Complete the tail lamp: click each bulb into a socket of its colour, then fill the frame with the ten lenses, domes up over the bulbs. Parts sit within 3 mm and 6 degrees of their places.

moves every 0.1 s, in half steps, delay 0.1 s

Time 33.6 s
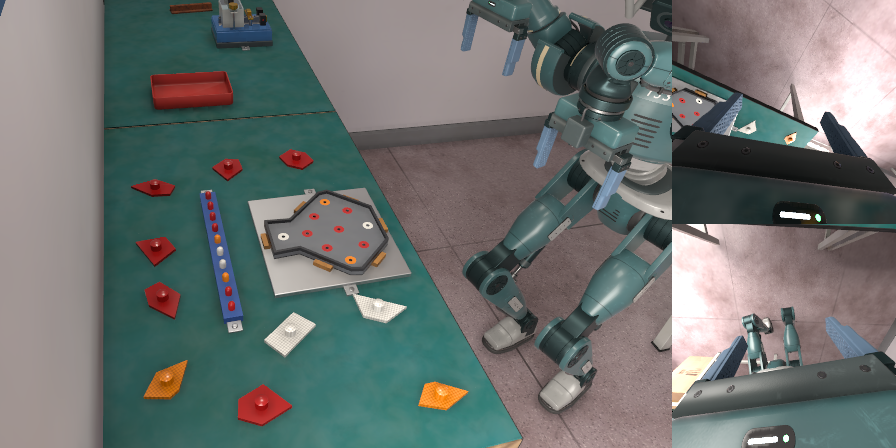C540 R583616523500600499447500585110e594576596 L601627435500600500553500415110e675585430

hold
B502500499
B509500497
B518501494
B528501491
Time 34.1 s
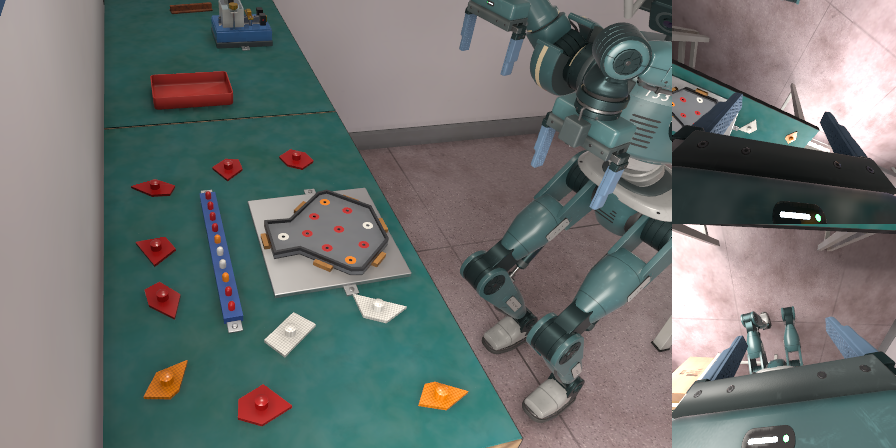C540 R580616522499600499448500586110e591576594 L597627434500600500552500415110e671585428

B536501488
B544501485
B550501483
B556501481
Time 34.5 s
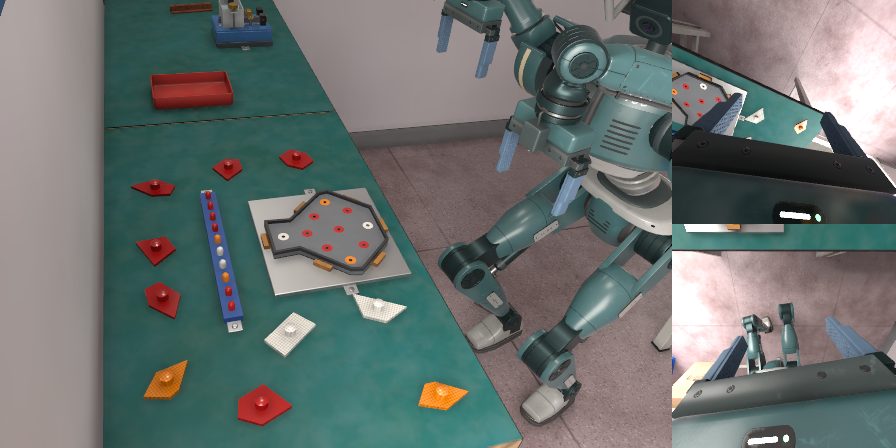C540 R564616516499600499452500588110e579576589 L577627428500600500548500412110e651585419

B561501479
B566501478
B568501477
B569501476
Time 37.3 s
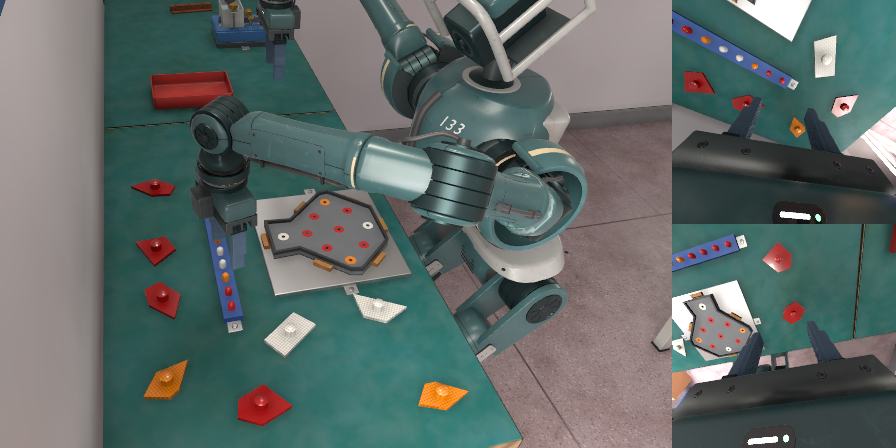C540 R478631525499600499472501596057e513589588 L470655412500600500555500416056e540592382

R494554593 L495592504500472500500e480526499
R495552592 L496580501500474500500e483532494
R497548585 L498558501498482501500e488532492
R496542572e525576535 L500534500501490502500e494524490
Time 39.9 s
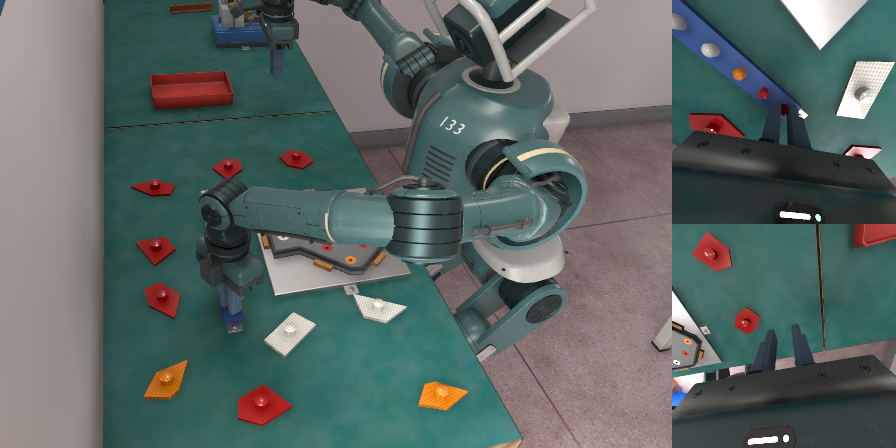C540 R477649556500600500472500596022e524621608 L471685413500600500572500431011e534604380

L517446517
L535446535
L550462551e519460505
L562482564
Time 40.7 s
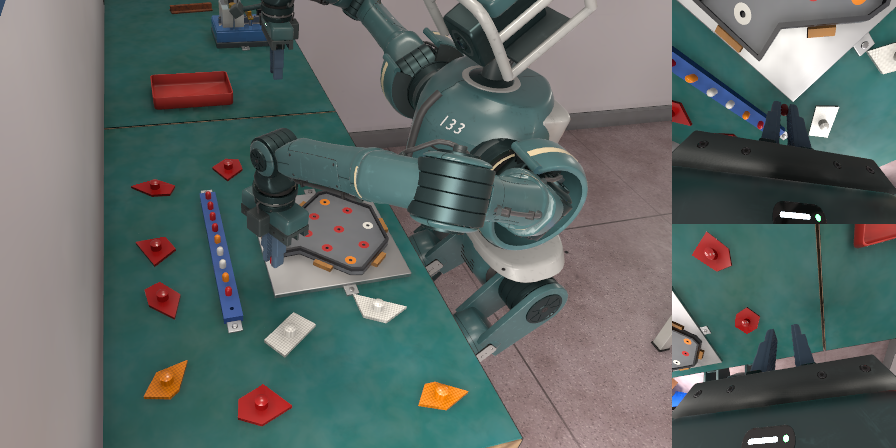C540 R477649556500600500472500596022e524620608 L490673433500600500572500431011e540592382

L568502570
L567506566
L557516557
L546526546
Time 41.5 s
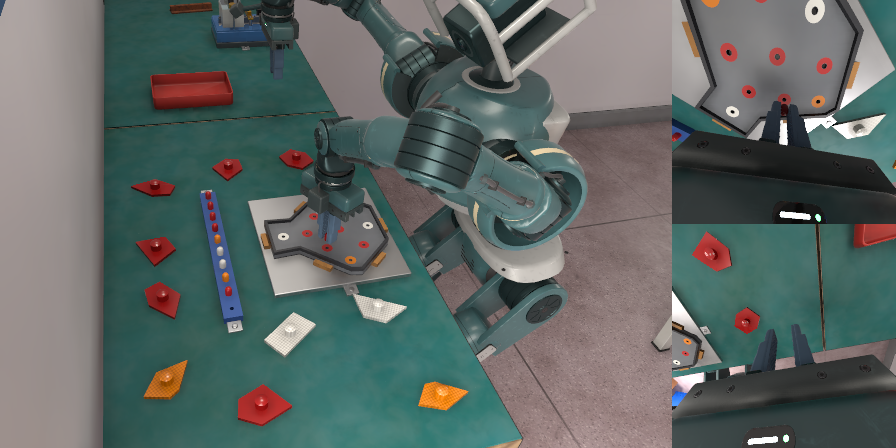C540 R477649556500600500472500596022e524620608 L510678453500600500572500431011e536587391

hold
hold
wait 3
L500506500
L500512500
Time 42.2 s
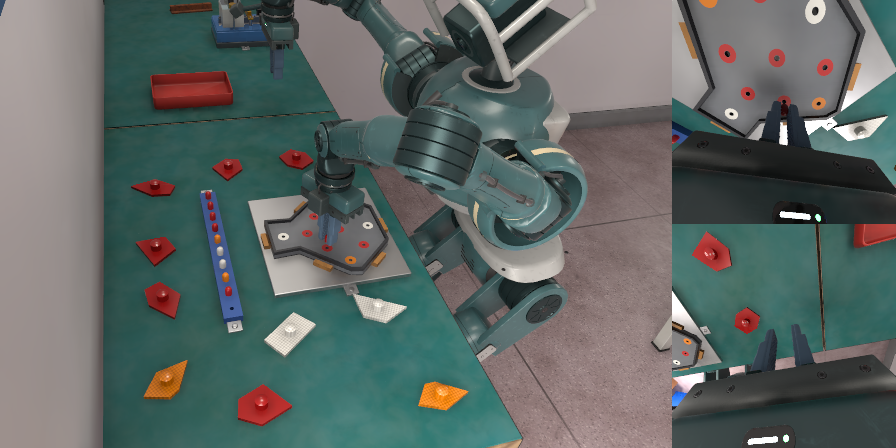C540 R477649556500600500472500596022e524620608 L510679453500600500572500431011e536587392

L500514500
L500512500
L500512500
L500512500
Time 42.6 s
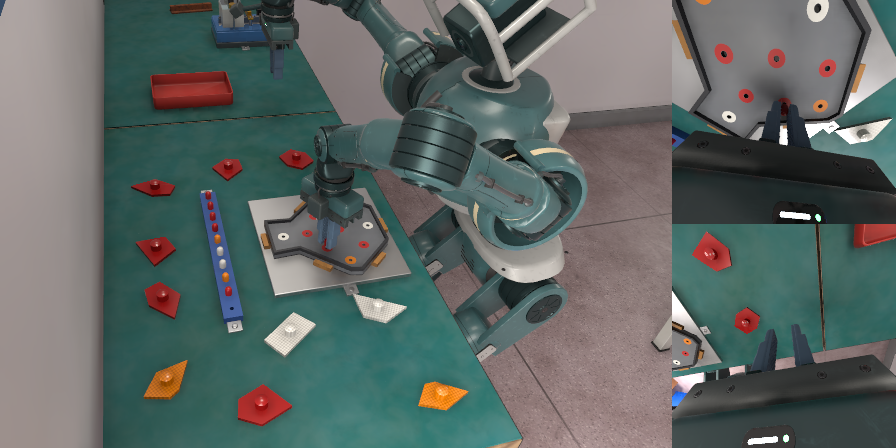C540 R477649556500600500472500596022e524620608 L510682453500600500572500431011e534588393

L500514500
L500516500
L500520500
L500524500
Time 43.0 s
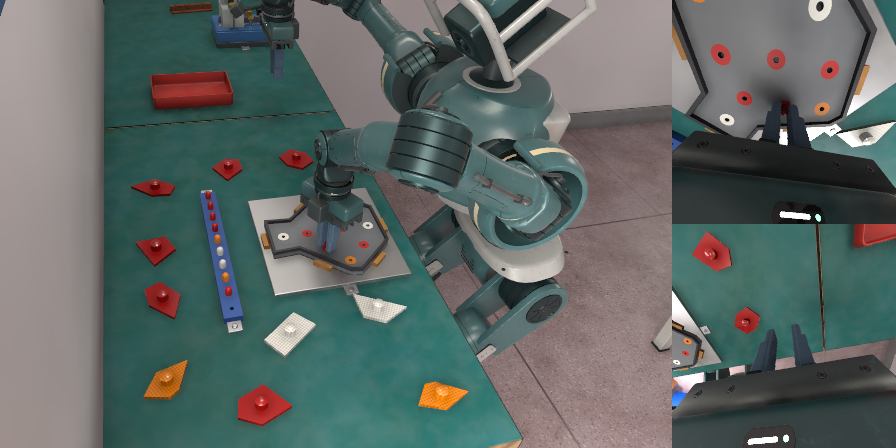C540 R477648556500600500472500596022e524620608 L510683453500600500572500431011e534589393

L500526500
hold
hold
hold
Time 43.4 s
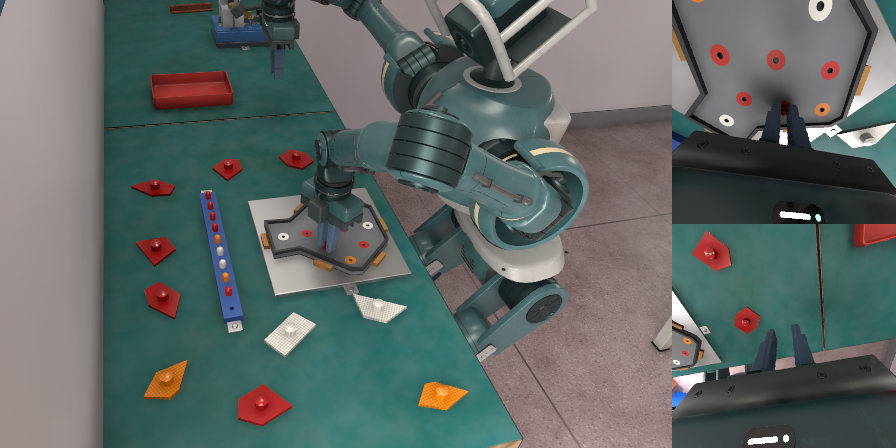C540 R477649556500600500472500596022e524621608 L510684453500600500572500431011e533589393

L500514500
L500506500
L500500500
L500498500
L500496500
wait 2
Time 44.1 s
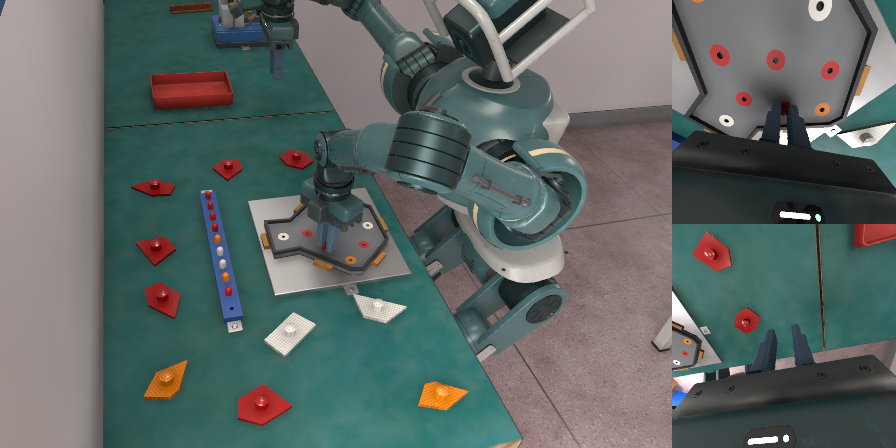C540 R477648556500600500472500596022e524621608 L510684453500600500572500431011e534589393

hold
L500498500500500500510
L500500500500500500507
hold
hold
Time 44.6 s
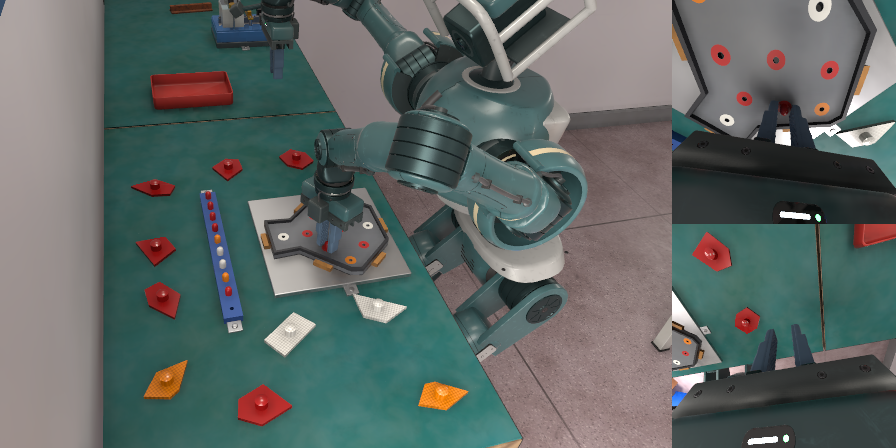C540 R477648556500600500472500596022e524620608 L510683453500600500572500431018e534589393

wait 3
L500478500
L495456498500498500504
L473448481500486500500e526482485
L447456458500474500500
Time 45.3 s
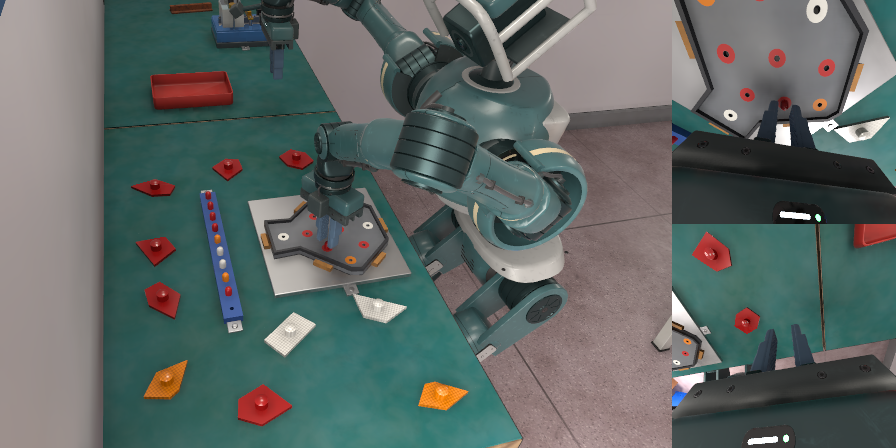C540 R477648556500600500472500596022e524620608 L509677452500600500573500432021e537587391

L426470443500466500500
L417488436500462500500
L412498436500462500500e492518490
L412500436500462500500e487518499
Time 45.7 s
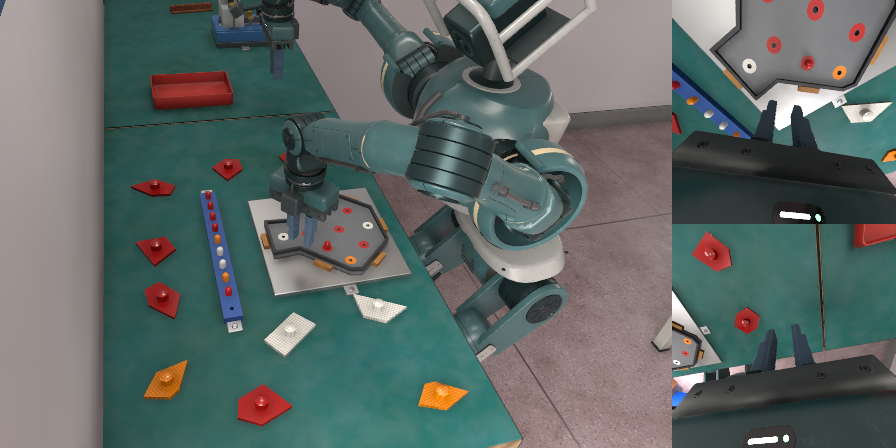C540 R477649556500600500472500596022e524620608 L493672440500600500588500453022e538589386

L414502435498462501500e481522501
L414506435498462501500e476524505
L426520443500466500500e474532504
L440532457501470502500e473546496
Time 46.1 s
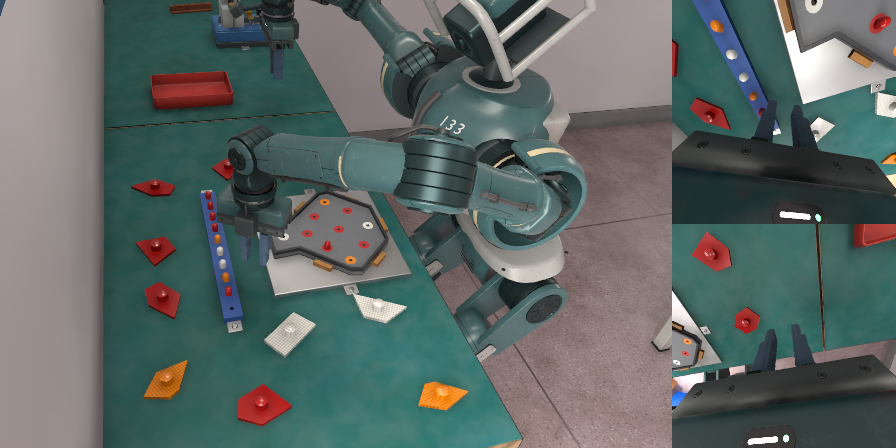C540 R477648556500600500472500596022e524620608 L475673426501600500598499480022e533595387

L464534475499478503500e481538495
L486526491498488501500
L497514499
hold
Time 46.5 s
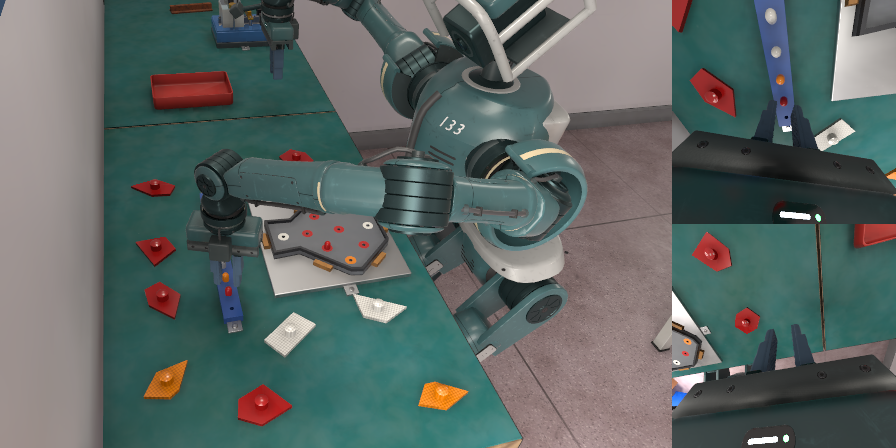C540 R477649556500600500472500596022e524621608 L468679422501600500600499493022e530601387

L500502500501500502500
hold
hold
hold
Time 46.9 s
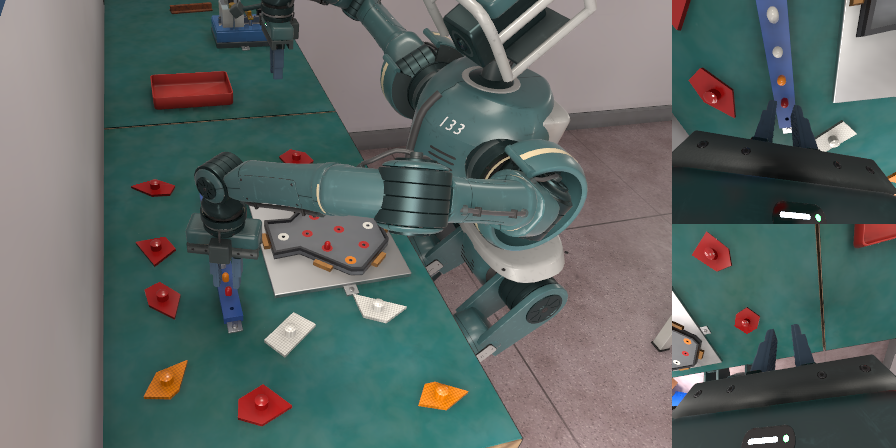C540 R477649556500600500472500596022e524621608 L468680422500600500600500493022e530601386

hold
L502514499
L502526499
L500528500
L501520502
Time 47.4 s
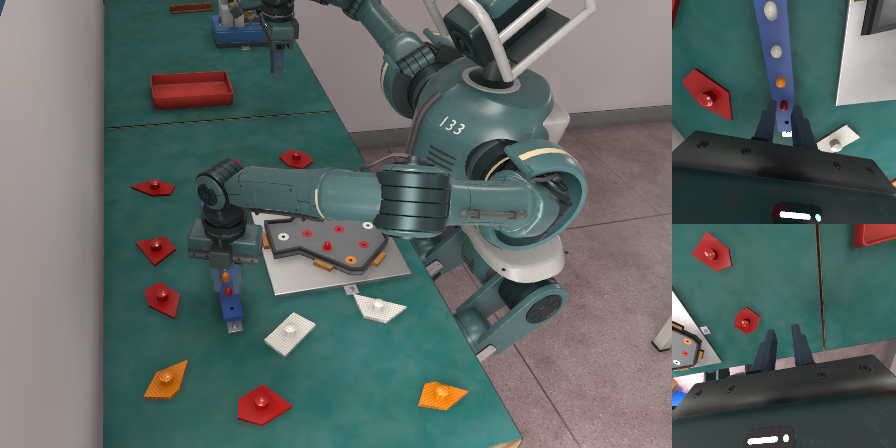C540 R477649556500600500472500596022e524621608 L468684422500600500600500493022e530602386

L501512502
L500504500
hold
L500500500500500500478
L500500500
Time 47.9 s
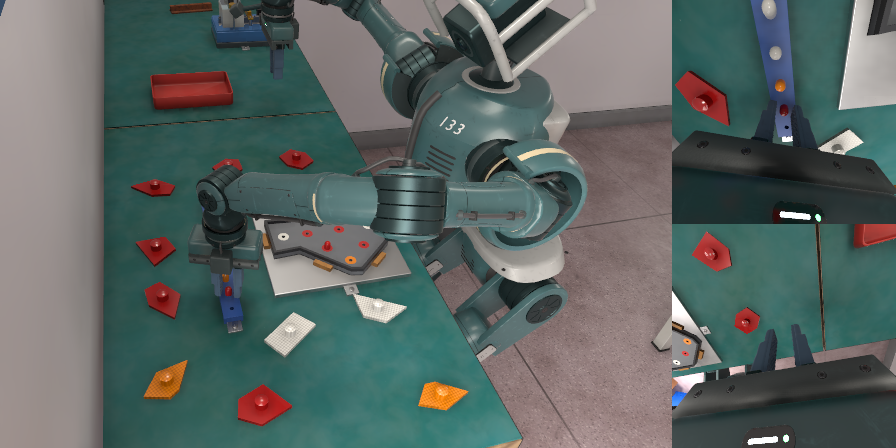C540 R477649556500600500472500596022e524621608 L468685422500600500600500493022e529603386

hold
hold
hold
hold
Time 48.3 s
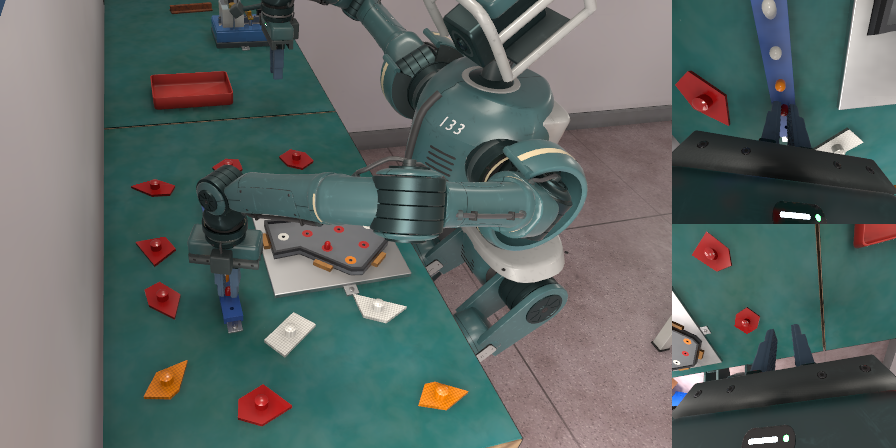C540 R477649556500600500472500596022e524621608 L468685422500600500600500493010e529603386

L500478500
L503456503
L523444515
L545448527
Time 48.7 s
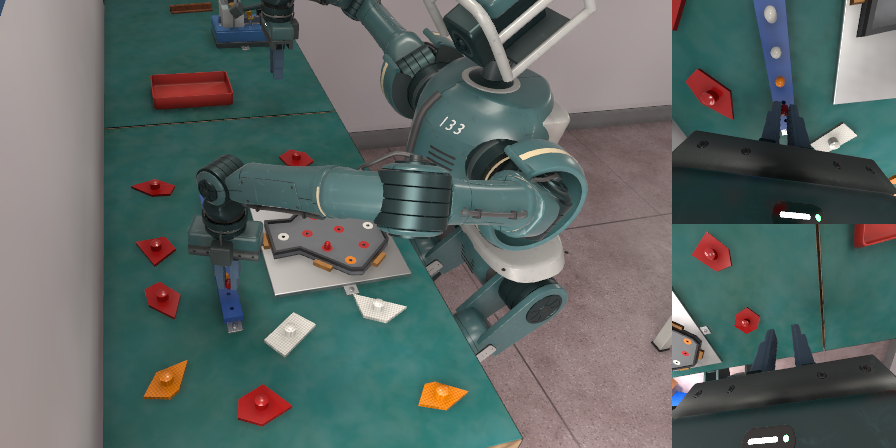C540 R477649556500600500472500596022e524621608 L469679422500600500600500493010e530601386

L567462538e532458494
L581482548e531460496
L587496552e527466498
L587500552e524472501
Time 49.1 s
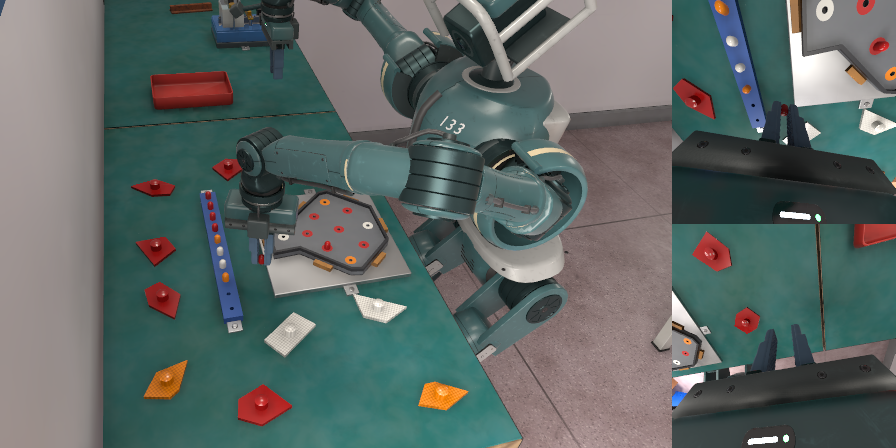C540 R477648556500600500472500596022e524620608 L484673431500600500600500493010e537593384

L588500554e521472505
L590500553e517472510
L587500552
L587500552
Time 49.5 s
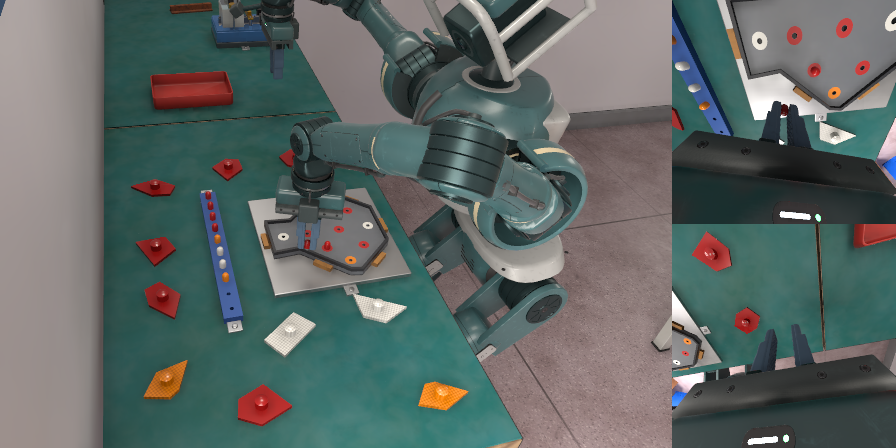C540 R477648556500600500472500596022e524620608 L506673444500600500600500493010e542585386

L585502552
L584508551e503470535
L575518544
L559528535
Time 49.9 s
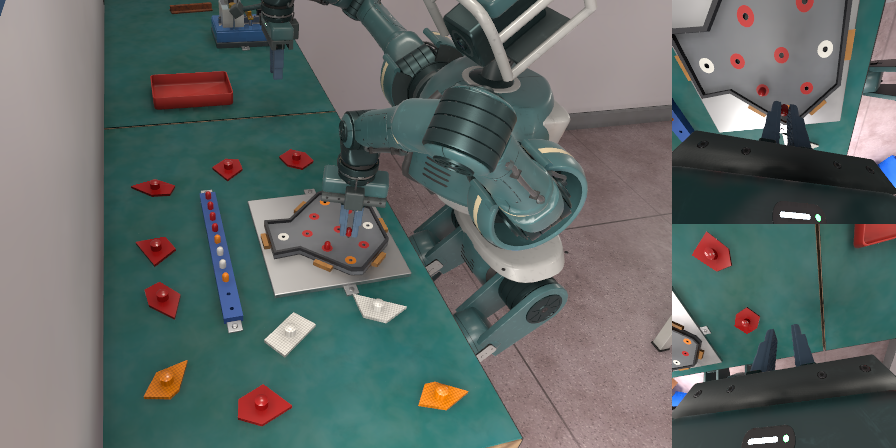C540 R477649556500600500472500596022e524620608 L524674454500600500600500493010e543579393

L534530521
L513524510
L503514501500500500500
hold
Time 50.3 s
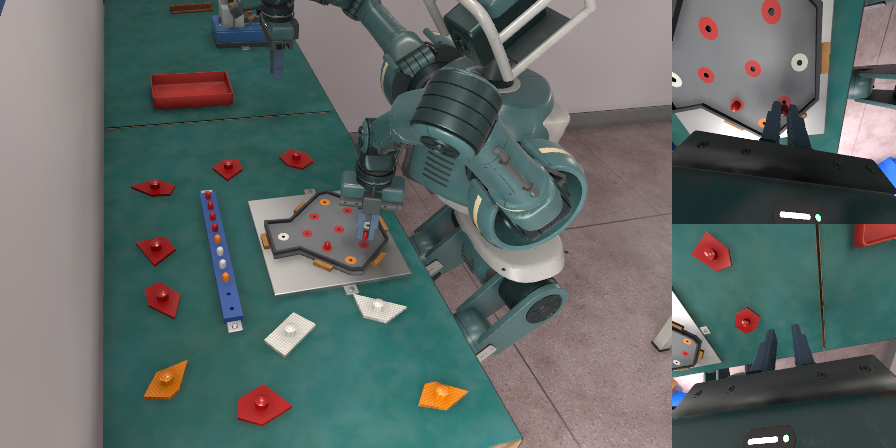C540 R477649556500600500472500596022e524620608 L528680457500600500600500493010e540579398

L500500500
hold
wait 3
L498504501
L498510501
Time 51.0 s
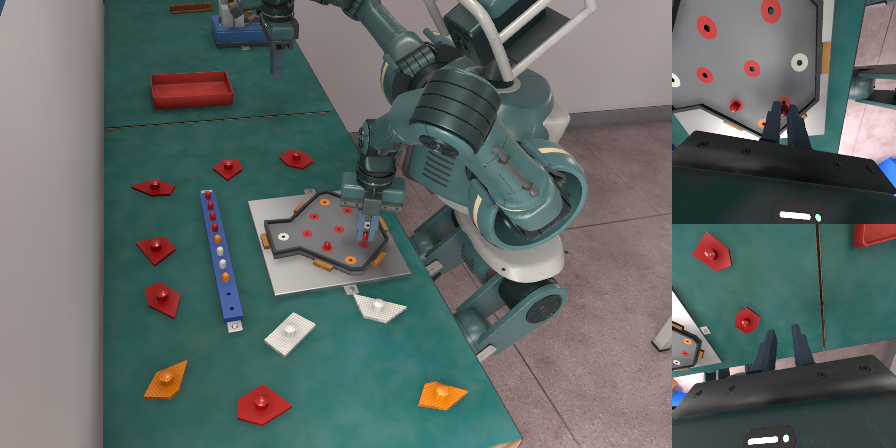C540 R477649556500600500472500596022e524620608 L528680457500600500600500493010e540579398

L500512500
L500510500
L500510500
L500512500
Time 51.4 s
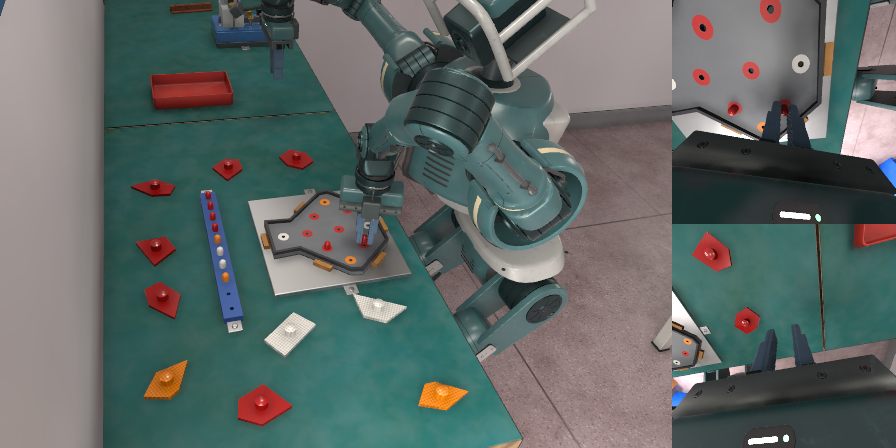C540 R477649556500600500472500596022e524620608 L528682457500600500600500493010e538579399

L500514500
L500516500
L500520500
L500524500
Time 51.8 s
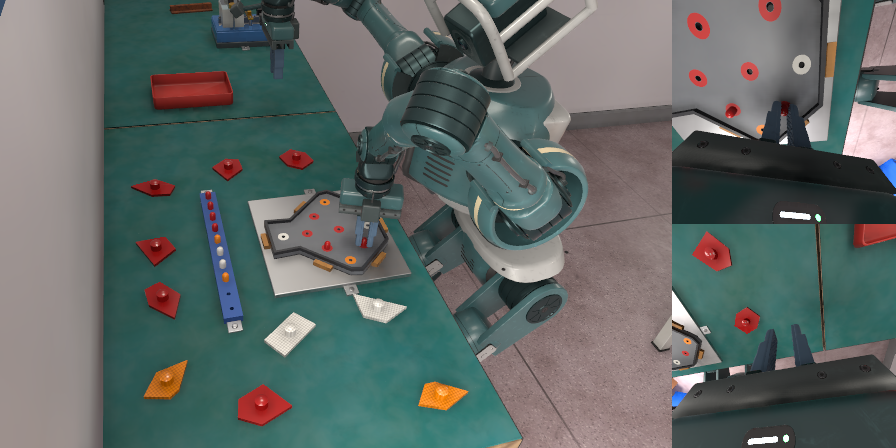C540 R477648556500600500472500596022e524620608 L528684457500600500600500494010e537580400

L500524500
hold
hold
hold
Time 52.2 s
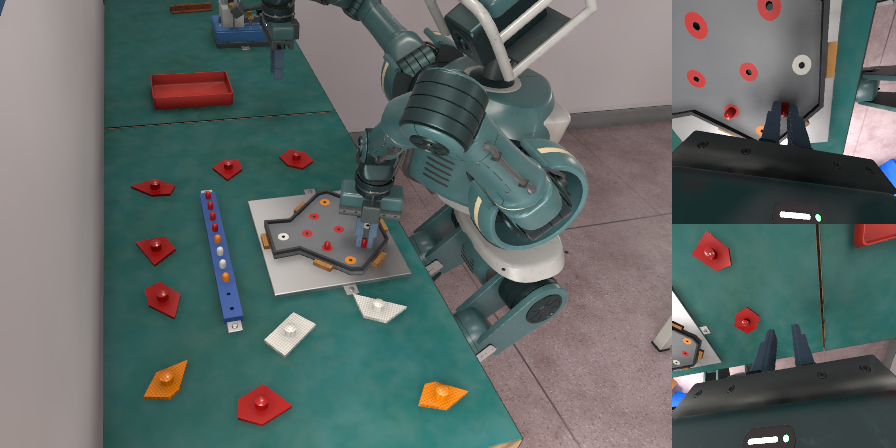C540 R477649556500600500472500596022e524621608 L528684457500600500600500493010e537580400

L500512500
L500506500
L500502500
L500498500
hold
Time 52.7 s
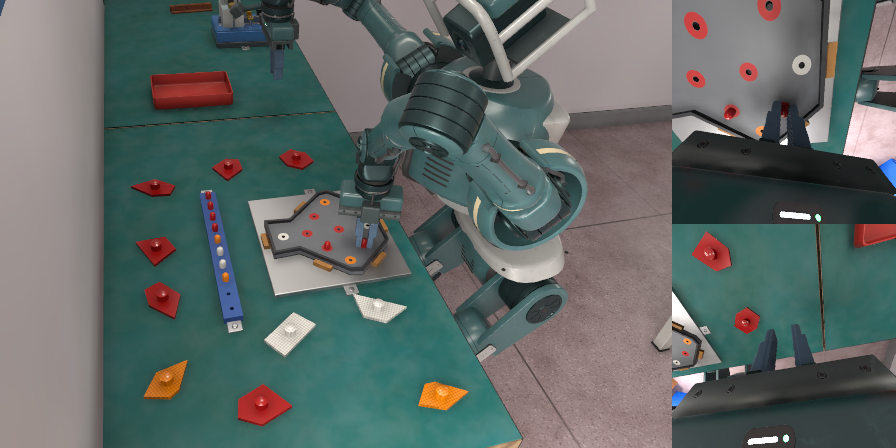C540 R477649556500600500472500596022e524621608 L528684457500600500600500493010e537580400

hold
hold
L500498500500500500510
L500500500500500500507
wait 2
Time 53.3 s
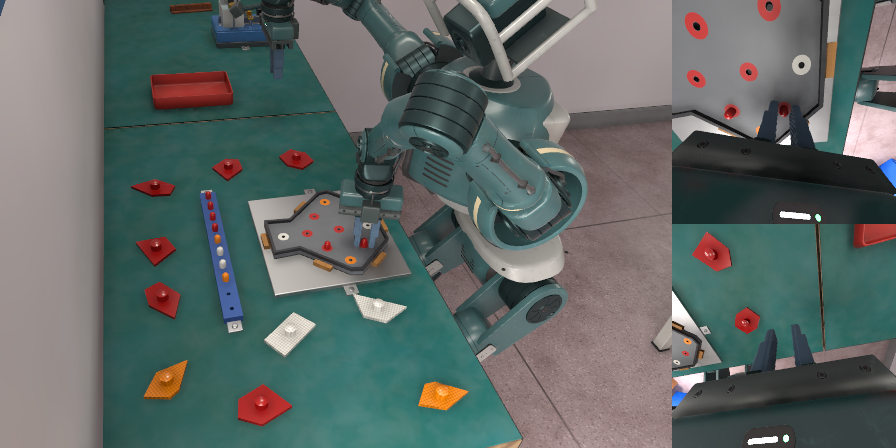C540 R477648556500600500472500596022e524620608 L528684457500600500600500493017e537580400

hold
L500480500
L496458500500500500505e526484483
L474448493500498500500
L448452484500496500500
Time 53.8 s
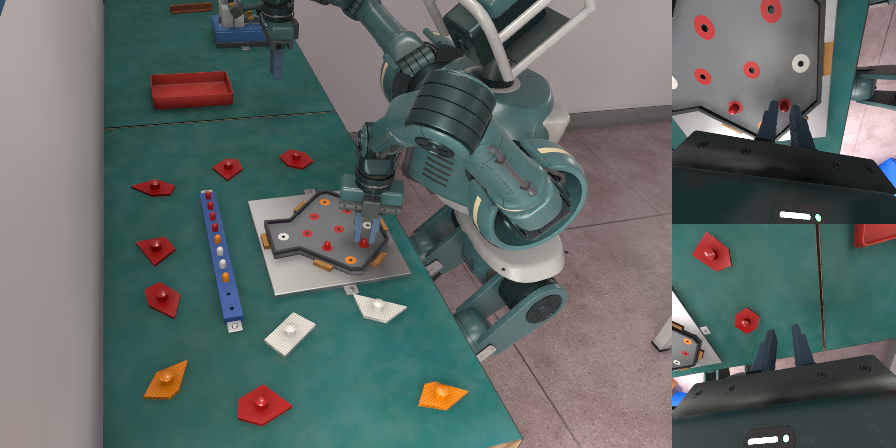C540 R477648556500600500472500596022e524620608 L527678456500600500600500494022e541578397

L425468478500494500500
L413486474500492500500
L405496471500492500500e482524492
L407500470500494500500
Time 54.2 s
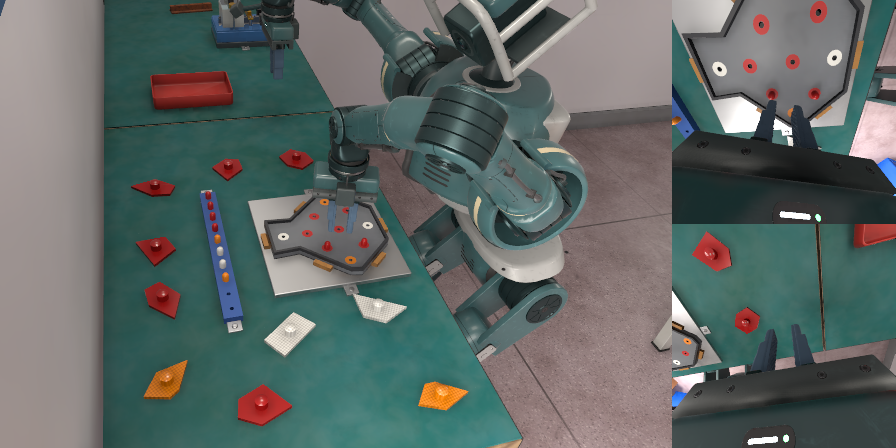C540 R477649556500600500472500596022e524620608 L511672452500600500600500499022e540583392

L407500470498494501500
L405500473498492501500
L405500473500492500500
L405500471500494500500e469528514
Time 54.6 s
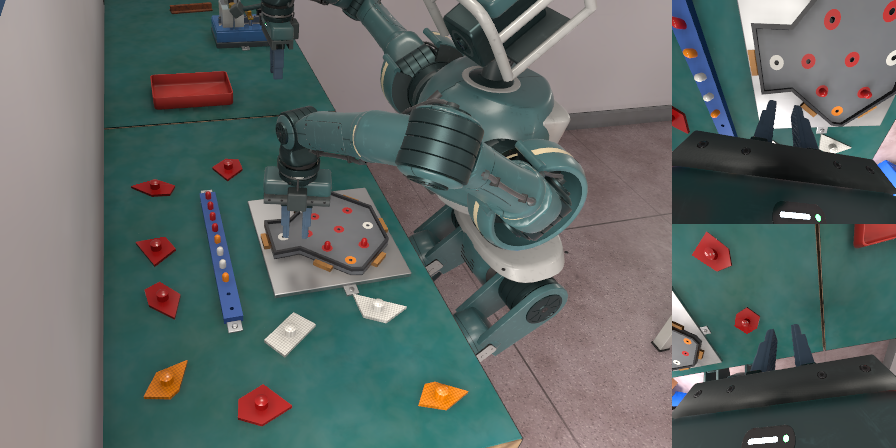C540 R477648556500600500472500596022e524620608 L493672446501600500600499503022e535587392

L405502471501494502500e467528519
L408508474499494503500e466532522
L420520478499494503500e466536522
L437530482500494500500
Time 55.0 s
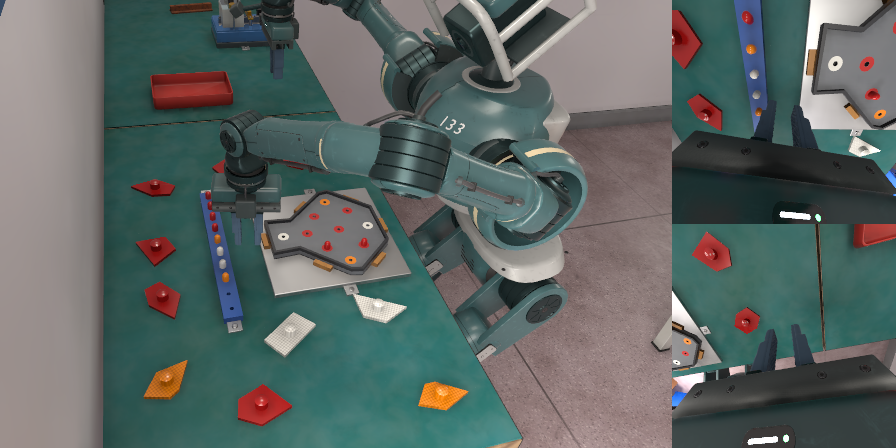C540 R477649556500600500472500596022e524621608 L470674440501600500600499508022e526596397

L463532489
L486526497499498503500
L498514501
hold
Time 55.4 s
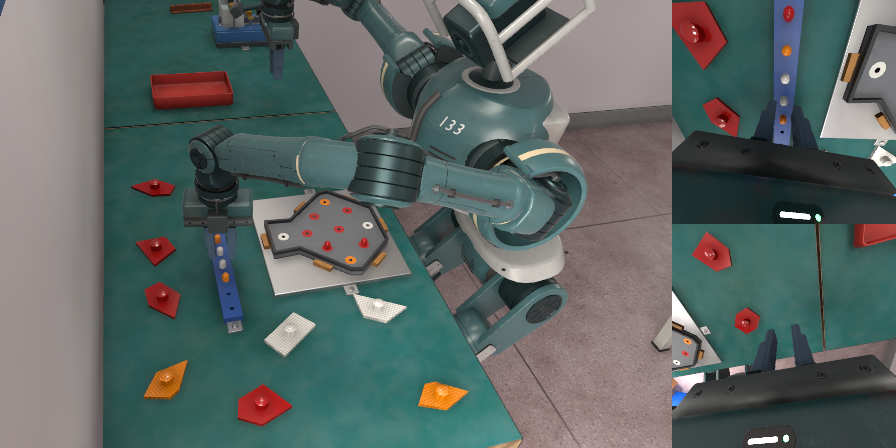C540 R477648556500600500472500596022e524621608 L463680438500600500599500511022e523601398

L500500500
hold
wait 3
L500514500
L500528500
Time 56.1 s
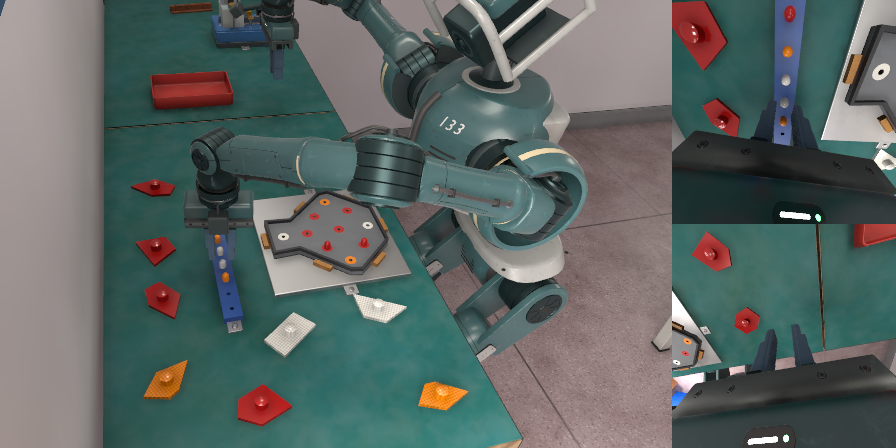C540 R477649556500600500472500596022e524621608 L463680438500600500599500511022e523601398

L501530502
L500520500
L500510500
hold
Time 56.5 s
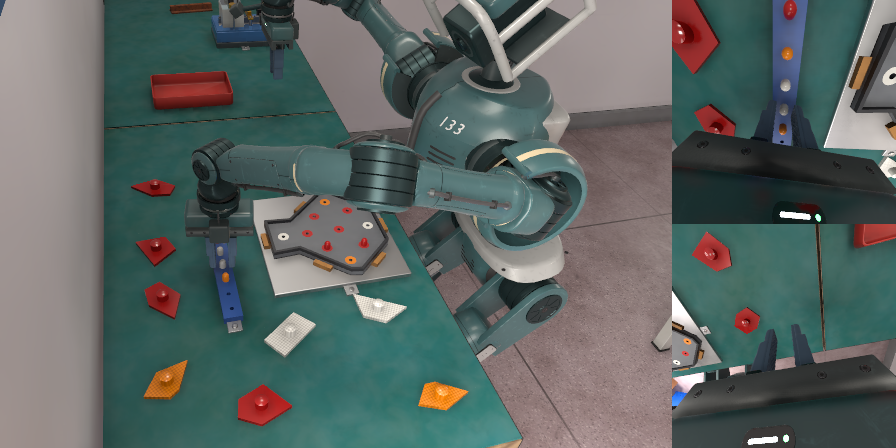C540 R477649556500600500472500596022e524621608 L463685438500600500599500511022e522603398

hold
L500500500500500500478
hold
hold
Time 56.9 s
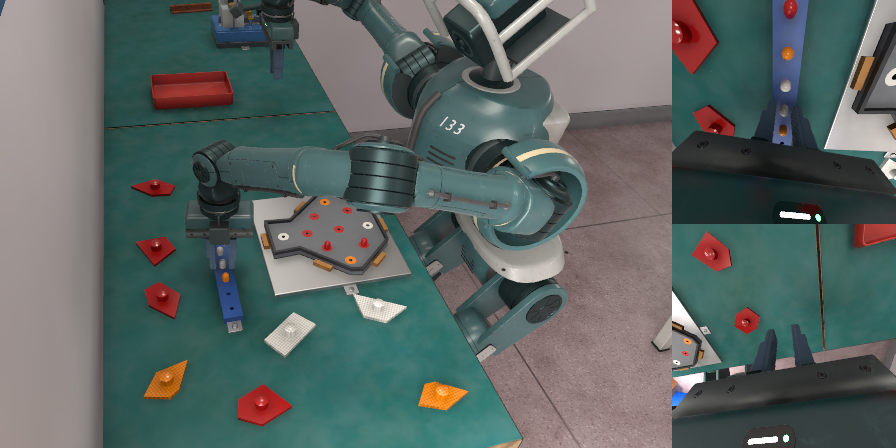C540 R477649556500600500472500596022e524621608 L463685438500600500599500511013e522603398

hold
hold
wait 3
L500480500
L503458503
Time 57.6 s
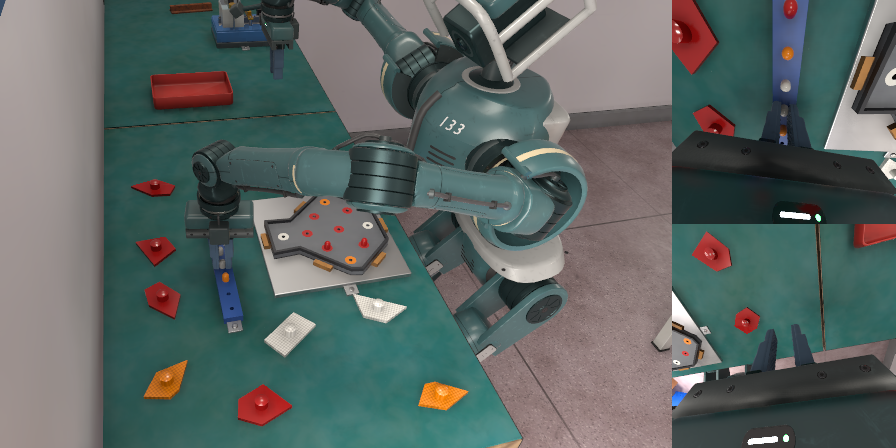C540 R477649556500600500472500596022e524621608 L464685438500600500599500511011e522603398

L518444514
L537446528
L556464545e522456506
L568482557e520458512
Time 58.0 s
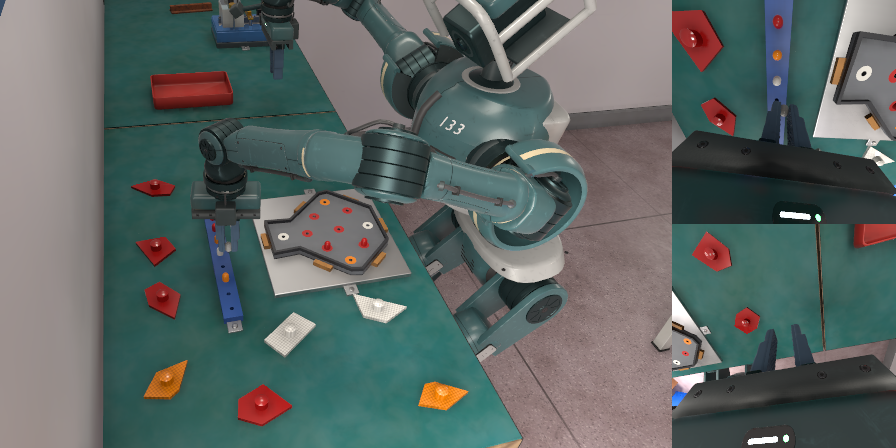C540 R477649556500600500472500596022e524621608 L469674442499600500599501511011e526595398

L574496561e514466514
L571506560e510474515
L561520551e503486518
L548530539e497494519
